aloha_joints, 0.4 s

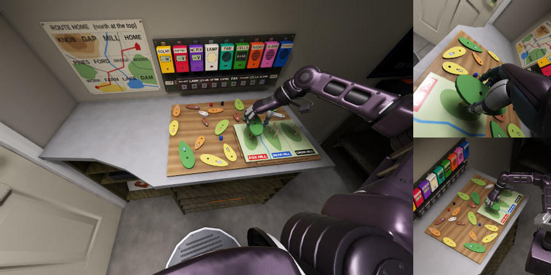R joints 112 80 -113 98 123 -65 -57, 434 -324 131, 1 -1 -100, 41 91 0, 49, tips 13 13 107, 22 73 107, 2 75 106, -11 80 102, -23 79 90. Torso joints 607. Base. Head -17 50. Camera 124 -26 504, 62 -19 -77, -29 -96 0
[1.959, 1.401, -1.980, 1.710, 2.147, -1.132, -0.987, 0.61, 0.013, 0.013, 0.107, 0.022, 0.073, 0.107, 0.002, 0.075, 0.106, -0.011, 0.080, 0.102, -0.023, 0.079, 0.090, 0.607, 0.000, 0.000, 0.000, -0.297, 0.871]

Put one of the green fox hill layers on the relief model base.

[1.931, 1.412, -1.986, 1.708, 2.146, -1.110, -1.015, 0.43, 0.014, 0.037, 0.103, 0.022, 0.061, 0.106, 0.001, 0.064, 0.105, -0.010, 0.080, 0.102, -0.024, 0.081, 0.090, 0.607, 0.000, 0.000, 0.000, -0.296, 0.871]
